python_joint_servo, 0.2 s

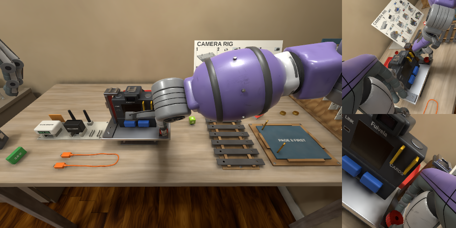R joints 133 20 -108 111 54 -73 96, 527 25 91, 5 1 -100, 100 8 5, 12, tips 14 27 124, 16 64 125, 7 45 63, -10 43 55. L joints 149 83 -77 119 114 -86 4, 388 276 319, 0 0 -100, -77 64 0, 14, tips 15 -32 124, 23 -61 126, 7 -62 125, -10 -40 66. Torso joints 367. Base. Head 0 40. Camera 190 0 436, 77 0 -64, 0 -100 0
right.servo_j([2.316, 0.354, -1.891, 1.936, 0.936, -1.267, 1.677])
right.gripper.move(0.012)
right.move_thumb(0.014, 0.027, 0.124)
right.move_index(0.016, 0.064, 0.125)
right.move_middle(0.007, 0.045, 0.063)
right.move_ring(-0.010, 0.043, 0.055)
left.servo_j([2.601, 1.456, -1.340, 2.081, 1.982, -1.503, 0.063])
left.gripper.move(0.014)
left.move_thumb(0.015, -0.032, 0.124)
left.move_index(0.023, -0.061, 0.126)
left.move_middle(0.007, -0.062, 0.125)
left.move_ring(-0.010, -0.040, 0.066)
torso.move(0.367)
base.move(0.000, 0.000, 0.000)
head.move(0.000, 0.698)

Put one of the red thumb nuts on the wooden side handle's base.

right.servo_j([2.312, 0.353, -1.893, 1.935, 0.931, -1.267, 1.680])
right.gripper.move(0.000)
right.move_thumb(0.017, 0.045, 0.119)
right.move_index(0.018, 0.046, 0.119)
left.move_thumb(0.014, -0.032, 0.124)
